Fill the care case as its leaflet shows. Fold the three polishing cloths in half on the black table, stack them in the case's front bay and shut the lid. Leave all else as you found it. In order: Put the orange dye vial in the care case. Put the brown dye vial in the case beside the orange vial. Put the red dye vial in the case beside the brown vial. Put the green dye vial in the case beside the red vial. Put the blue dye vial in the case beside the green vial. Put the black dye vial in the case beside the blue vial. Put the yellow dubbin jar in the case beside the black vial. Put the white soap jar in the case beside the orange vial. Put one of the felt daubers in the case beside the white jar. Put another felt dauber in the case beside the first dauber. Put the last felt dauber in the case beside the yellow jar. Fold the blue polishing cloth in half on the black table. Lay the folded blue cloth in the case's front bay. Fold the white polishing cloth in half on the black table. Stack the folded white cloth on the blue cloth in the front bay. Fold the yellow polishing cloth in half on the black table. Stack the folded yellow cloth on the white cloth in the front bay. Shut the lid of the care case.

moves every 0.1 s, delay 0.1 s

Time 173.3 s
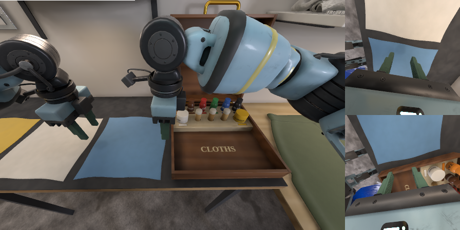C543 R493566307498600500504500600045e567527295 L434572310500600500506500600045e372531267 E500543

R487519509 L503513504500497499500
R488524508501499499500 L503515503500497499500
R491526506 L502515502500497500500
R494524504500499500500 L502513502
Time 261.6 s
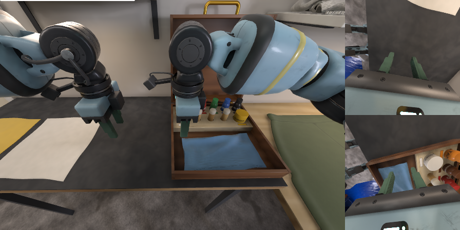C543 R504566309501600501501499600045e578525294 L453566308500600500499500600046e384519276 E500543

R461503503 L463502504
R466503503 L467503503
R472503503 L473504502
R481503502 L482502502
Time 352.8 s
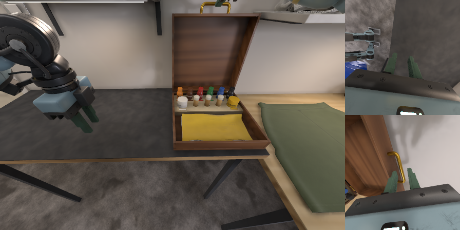C543 R540494390501545589500411545024e578507287 L439563308501600501500499600030e375520267 E500543

R499508513
R500507512
R500505510
R500504507
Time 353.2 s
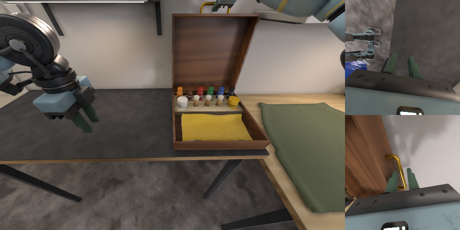C543 R539497396501545589500411545024e574509289 L439563308501600501500499600030e375520267 E500543

R501503504
hold
hold
hold
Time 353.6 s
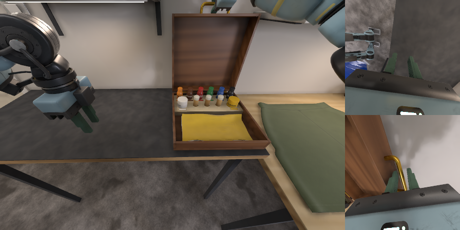C543 R540498397501545590500410545024e574509289 L439563308501600501500499600030e375520267 E500543

R500501501500500500493
R500502502
R499502502500500500493
R499500501500500500493
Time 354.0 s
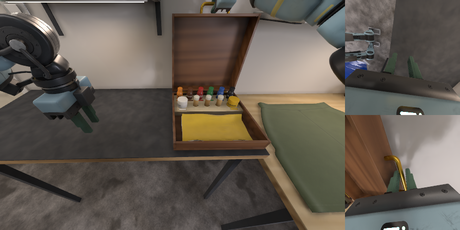C543 R539498398501545590500410545014e573509289 L439563308501600501500499600030e375520267 E500543

R500500501500500500495
R500499500500500500496
hold
hold
R500499498500500499500
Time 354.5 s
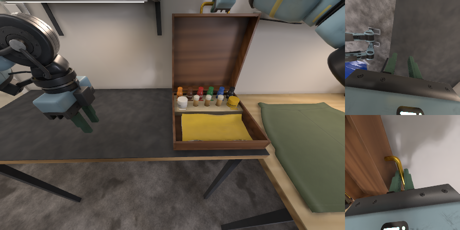C543 R539499398501545589501411545010e573510289 L439563308501600501500499600030e375520267 E500543

R500498496
R500497490499499499500
R501497485498499498500
R501496481497500498500e512491494
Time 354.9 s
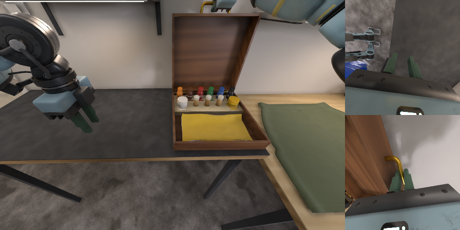C543 R539498395500546589500411546010e576509289 L439563308501600501500499600030e375520267 E500543

R501496478496500499500
R501497476496500499500
R501497476496499499500
R501496476496499498500
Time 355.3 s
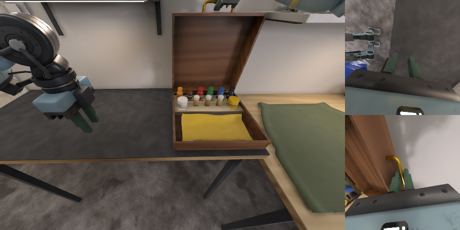C543 R539497386500551586500414551010e583507286 L439563308501600501500499600030e375520267 E500543

R501497477497500499500
R501498476497500499500
R501498476496500499500
R501499476496500499500
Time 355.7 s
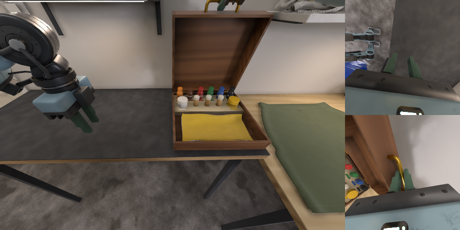C543 R539498376500556583500417556010e588506284 L439563308501600501500499600030e375520267 E500543

R501499475497500499500
R501499475497500499500
R501500476496499499500
R501501476496499499500e510496493
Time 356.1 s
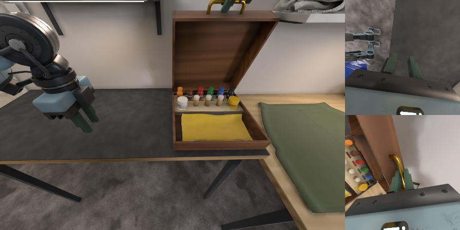C543 R539499366501560580500420560010e592505282 L439563308501600501500499600030e375520267 E500543

R501501476497500499500e510496493
R501501478497500499500e508498495
R501501482e507499496
R501499486498499499500e505498496
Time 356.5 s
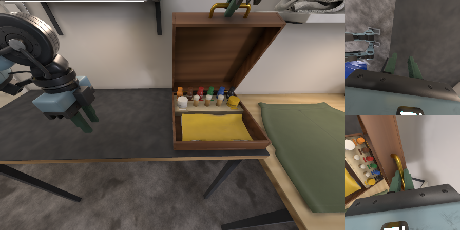C543 R539501357501564577500423564010e596505279 L439563308501600501500499600030e375520267 E500543

R501498491e502498498
R501497495e500498499
Re501498498
hold
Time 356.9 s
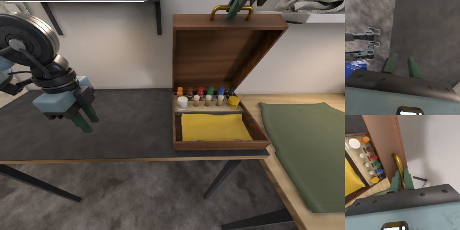C543 R540502355500566575500425566010e596505279 L439563308501600501500499600030e375520267 E500543

hold
R501497495500500499500
R501498492
R501499487499500499500
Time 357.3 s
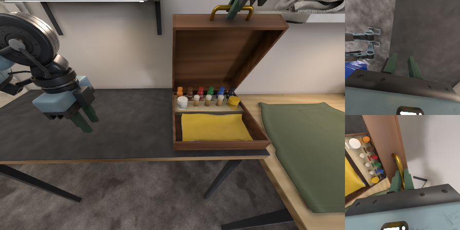C543 R540502354501566575500425566010e597504279 L439563308501600501500499600030e375520267 E500543

R501501482498500499500
R501503478497500499500
R501505475496500499500
R501507473496499500500
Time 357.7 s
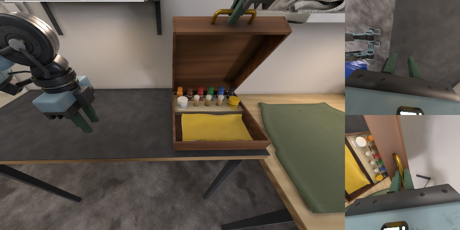C543 R540505347501569573500427569010e600505277 L439563308501600501500499600030e375520267 E500543

R501508473496499500500
R502509474495500499500
R501510475495500499500e508500495
R501511475496500499500e508500495
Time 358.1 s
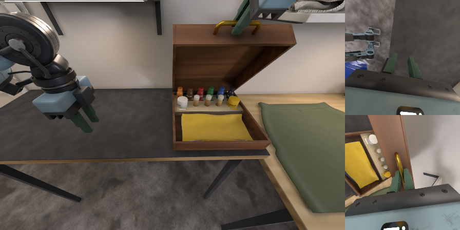C543 R540510337501573568500432573010e603506276 L439563308501600501500499600030e375520267 E500543

R501512475496500500500e508502496
R501513476495500500500e508504497
R502514477494500499500e507503497
R502515477494500499500e506503497
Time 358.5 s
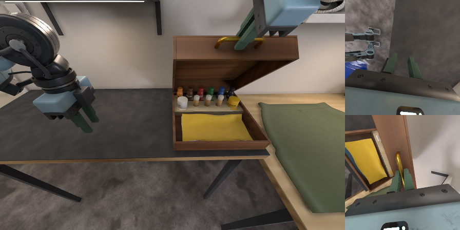C543 R540516329501577564500436577010e606507275 L439564308501600501500499600030e375520267 E500543

R502516478495500500500e507504497
R502516479495500500500e506506499
R502517480494500500500e505505499
R502518480494500500500e505504498
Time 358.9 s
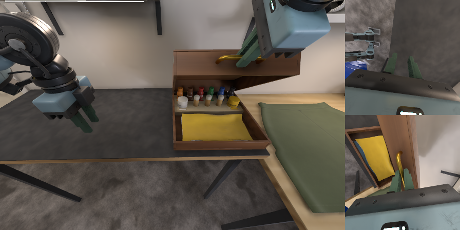C543 R540524319501582558499442582010e609510274 L439563308501600501500499600030e375520267 E500543

R502519481495500499500
R502520482495500499500
R502521482494500500500
R502522483494500500500
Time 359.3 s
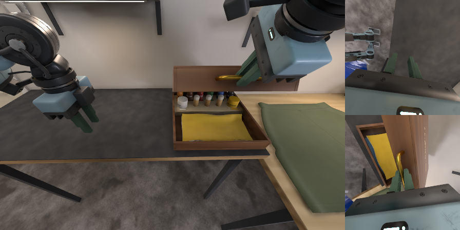C543 R540533312501585552499448585010e612513274 L439563308501600501500499600030e375520267 E500543

R502522484494501499500
R502523485494501499500
R502523486494500500500
R502524487494500500500
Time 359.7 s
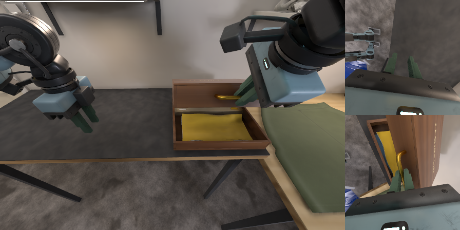C543 R540542306501589546499454589010e613517274 L439563308501600501500499600030e375520267 E500543

R502525488494501500500e504508500
R502525489494501500500e505509500
R502525490495501500500e504511501
R502526491494501500500e504513502
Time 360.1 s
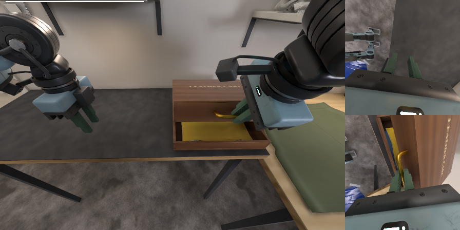C543 R540552301501592540499460592010e615521274 L439563308501600501500499600030e375520267 E500543

R502525492494501500500e502512502
R502523493495501500500e502510501
R501520495496501500500e503509501
R501514496496501500500
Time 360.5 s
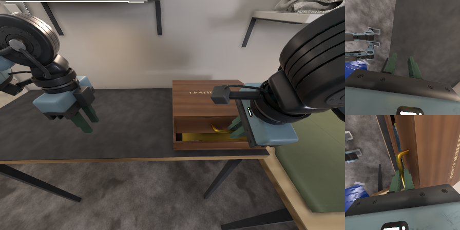C543 R540562298501594534499466594010e615525275 L439563308501600501500499600030e375520267 E500543

R501508498
R501505499
hold
hold
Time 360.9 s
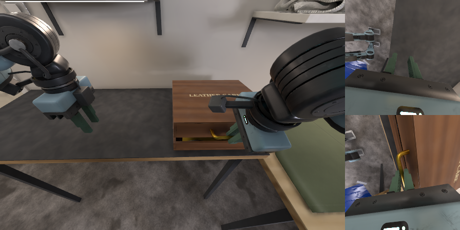C543 R540565298501595532499468595010e615526275 L439563308501600501500499600030e375520267 E500543

hold
R501502499
R502503500
R502506500498501500500
R502508500497501500500
